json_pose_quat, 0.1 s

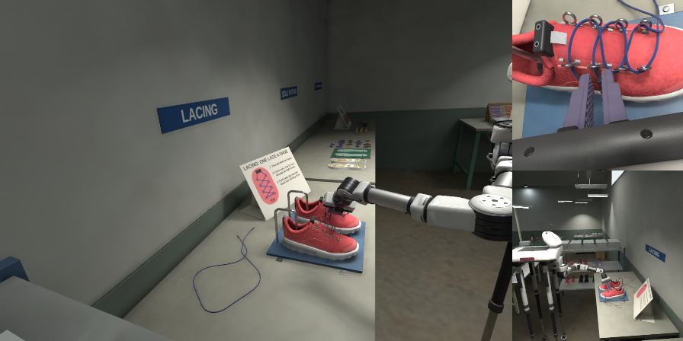R 787 31 116, 33 -62 -71, -95 -21 -25, 11. Base. Camera 659 1025 639, 40 -86 -32, -92 -39 -9
{"arm": {"position": [0.787, 0.031, 0.116], "rotation": [0.134, 0.692, -0.615, 0.355], "gripper": 0.011}, "base": [0.000, 0.000, 0.000]}

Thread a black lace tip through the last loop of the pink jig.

{"arm": {"position": [0.789, 0.031, 0.112], "rotation": [0.142, 0.672, -0.627, 0.367]}}
